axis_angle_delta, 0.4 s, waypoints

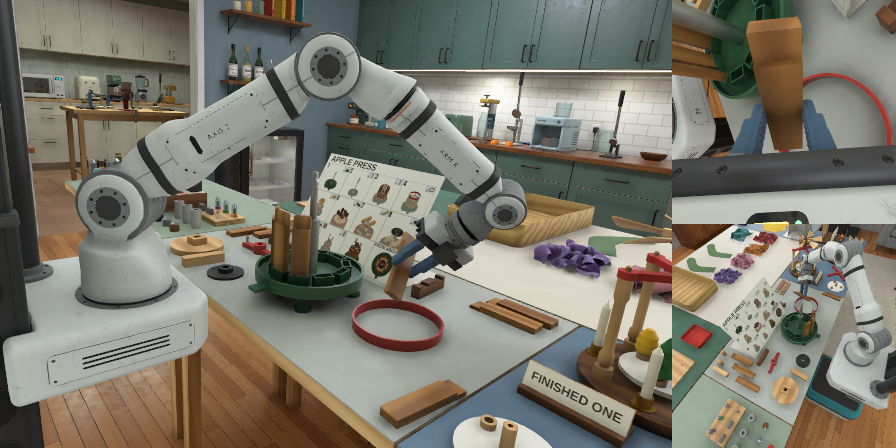R 512 -241 120, -25 69 -68, 72 -34 -61, 35. Base. Camera -151 -797 428, 63 73 -26, 77 -63 7

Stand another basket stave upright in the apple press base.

position: -2.8 8.4 3.5; rotation: 0.62 -0.59 0.51 39.2; gripper: 2.5
base: 0.0 0.0 0.0
